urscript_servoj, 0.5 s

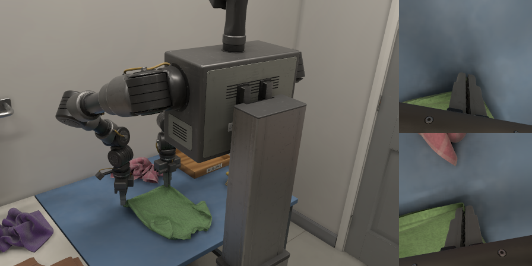R joints 68 -1 -123 66 -52 -8 -22, 472 -50 844, 0 1 -100, 5 -100 -1, 2. L joints 70 16 -125 82 -47 -14 34, 453 170 843, 0 -1 -100, 84 -54 1, 2. Torso joints 946. Base. Camera -766 727 1755, 72 -55 -41, -59 -81 4
servoj([1.1856, -0.0231, -2.1413, 1.1542, -0.9107, -0.1411, -0.3822]) # right
rq_move(249) # right
servoj([1.2182, 0.2801, -2.1804, 1.4397, -0.8231, -0.2514, 0.6003]) # left
rq_move(249) # left
set_torso([0.946])
set_base([0.000, 0.000, 0.0000])

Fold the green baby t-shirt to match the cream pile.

servoj([1.2286, 0.0026, -2.1208, 1.2301, -0.9426, -0.1485, -0.3573]) # right
rq_move(251) # right
servoj([1.2728, 0.2736, -2.1897, 1.4913, -0.8533, -0.2392, 0.3196]) # left
rq_move(251) # left
set_base([0.000, 0.000, -0.0002])
